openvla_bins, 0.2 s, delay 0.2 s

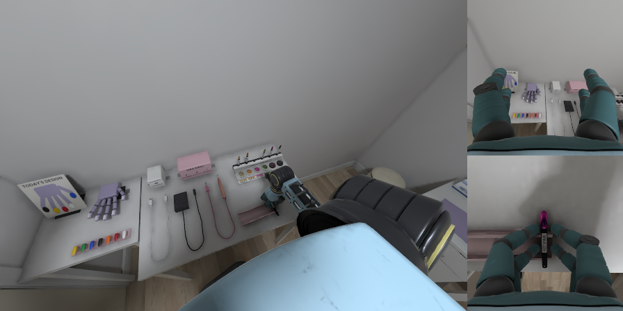R 181 220 747, 0 65 76, 93 -28 23, 16, tips 19 -16 131, 19 16 131, -19 17 131, -19 -17 131. L -474 73 206, -21 -46 86, 95 -31 7, 112, tips 19 66 131, 19 -66 131, -19 -66 131, -19 66 131. Base. Head -33 50. Camera 1536, 0 -64 -76

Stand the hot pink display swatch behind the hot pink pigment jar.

128 128 128 128 128 128 17 128 131 128 128 125 128 128 125 128 128 133 128 128 128 128 128 128 128 255 128 128 128 128 128 128 128 128 128 128 128 128 128 128 128 128 128
